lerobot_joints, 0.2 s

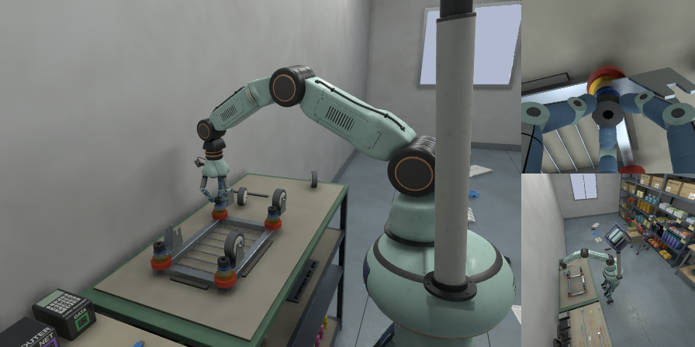R joints 12 51 65 1 59 123, 617 -137 106, 0 0 -100, -72 -70 0, 26, tips 0 -21 145, 18 10 146, -18 10 146. Torso joints 301. Base. Camera 15 852 607, 38 -86 -34, -92 -39 -4
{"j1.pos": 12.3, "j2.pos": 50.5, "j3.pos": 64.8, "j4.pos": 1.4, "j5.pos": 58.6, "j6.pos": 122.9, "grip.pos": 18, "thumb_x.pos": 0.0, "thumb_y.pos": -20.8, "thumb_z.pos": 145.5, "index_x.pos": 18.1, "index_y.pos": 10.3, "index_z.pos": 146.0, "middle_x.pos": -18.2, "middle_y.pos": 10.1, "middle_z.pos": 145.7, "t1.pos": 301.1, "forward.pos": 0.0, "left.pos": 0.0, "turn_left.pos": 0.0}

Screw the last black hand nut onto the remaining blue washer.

{"j1.pos": 12.3, "j2.pos": 50.6, "j3.pos": 64.8, "j4.pos": 1.3, "j5.pos": 58.7, "j6.pos": 149.3, "grip.pos": 8, "thumb_x.pos": 0.0, "thumb_y.pos": -10.2, "thumb_z.pos": 140.8, "index_x.pos": 4.3, "index_y.pos": 3.8, "index_z.pos": 139.9, "middle_x.pos": -6.9, "middle_y.pos": 0.8, "middle_z.pos": 139.7, "t1.pos": 301.0, "forward.pos": 0.0, "left.pos": 0.3, "turn_left.pos": 0.0}
